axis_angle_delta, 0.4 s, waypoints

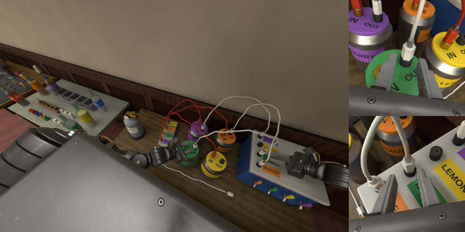R 557 -313 1006, 33 67 -66, 92 -38 8, 31. L 413 95 977, 74 -49 -45, -57 -82 -5, 31. Base. Camera 119 36 1610, 56 30 -77, 47 -88 0

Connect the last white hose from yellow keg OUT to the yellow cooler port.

right position: -13.3 -1.8 -2.2; rotation: -0.90 -0.41 0.15 24.8; gripper: 6.0
left position: -0.9 3.7 -0.3; rotation: 0.93 0.37 -0.09 29.4
base: 0.0 0.0 0.0
